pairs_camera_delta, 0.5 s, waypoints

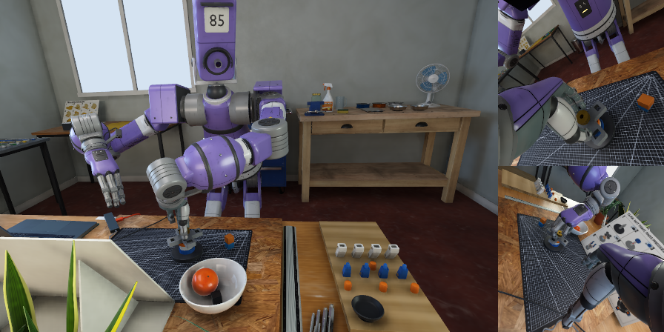R -394 85 778, 4 95 32, 63 22 -74, 96, tips 15 -12 123, 21 106 124, 4 106 125, -13 107 122. L -178 176 727, 6 94 34, 28 31 -91, 40, tips 15 -19 124, 24 -74 126, 6 -74 125, -10 -40 66. Base. Camera 479, -4 -95 -32

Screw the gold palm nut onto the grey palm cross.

R: position x=+0 y=+0 z=+0 rotation rx=+0.0 ry=+0.0 rz=+0.1 thumb thumb_x=+0 thumb_y=+0 thumb_z=+0 index index_x=+0 index_y=+0 index_z=+0 middle middle_x=+0 middle_y=+0 middle_z=+0 ring ring_x=+0 ring_y=+0 ring_z=+0 | L: position x=+0 y=-1 z=+0 rotation rx=-3.2 ry=-52.8 rz=-17.4 grip=+1 thumb thumb_x=+0 thumb_y=+0 thumb_z=+0 index index_x=+0 index_y=+0 index_z=+0 middle middle_x=+0 middle_y=+0 middle_z=+0 ring ring_x=+0 ring_y=+0 ring_z=-1 | base forward=+0 left=+0 turn_left=+0.0
